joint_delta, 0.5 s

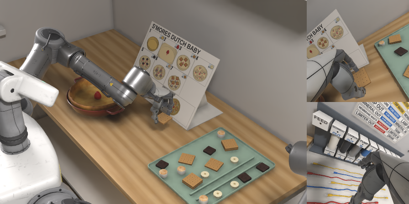R joints 64 71 -38 81 -115 80 -145, 714 -409 238, 0 0 -100, 97 -26 0, 104, tips 9 -10 133, 25 112 135, 7 113 135, -11 113 131. L joints 70 74 -82 125 44 -73 96, 633 302 104, 0 0 -100, -95 -32 0, 30, tips 13 -18 134, 16 -80 135, 7 -48 70, -11 -46 62. Torso joints 688. Base. Camera -81 -942 1163, 39 72 -57, 87 -48 -1

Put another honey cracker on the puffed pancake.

R500499499500499500500500 L419683514511507686358485t499493499i501507499m500500500r500500500 B500500500
